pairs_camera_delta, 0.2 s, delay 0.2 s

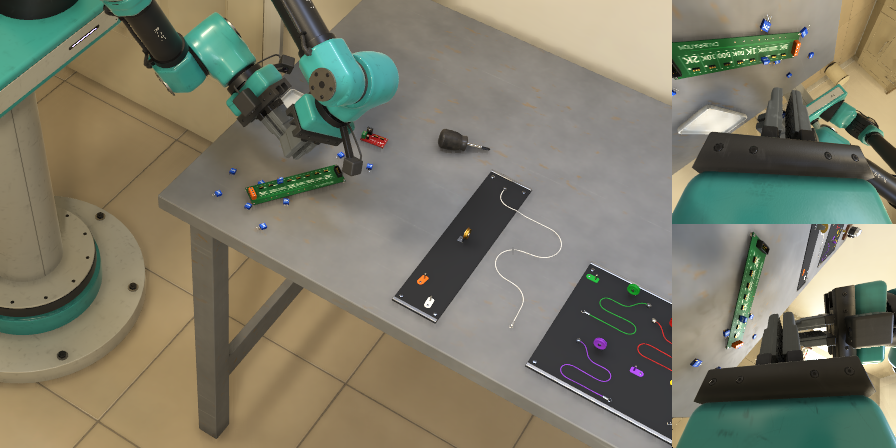R -82 -158 1880, 64 77 1, 62 -50 -60, 4. L -72 -130 1850, -63 50 60, -73 -12 -67, 8. Camera 1416, 7 -65 -75

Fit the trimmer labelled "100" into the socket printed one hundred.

R: position x=-1 y=-1 z=+1 grip=-4 | L: position x=+0 y=+1 z=-1 grip=+11
